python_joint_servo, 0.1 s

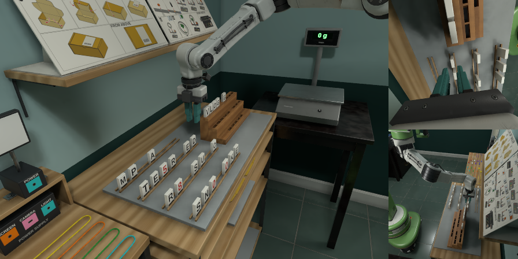R joints 55 93 -121 106 84 -60 -31, 826 -126 132, 0 0 -100, -99 12 0, 21. Torso joints 546. Base. Camera 511 657 520, 33 -83 -46, -94 -35 -4
arm.servo_j([0.955, 1.620, -2.108, 1.846, 1.462, -1.043, -0.540])
arm.gripper.move(0.021)
torso.move(0.546)
base.move(0.000, 0.000, 0.000)

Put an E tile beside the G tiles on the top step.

arm.servo_j([0.878, 1.544, -2.132, 1.801, 1.393, -1.034, -0.466])
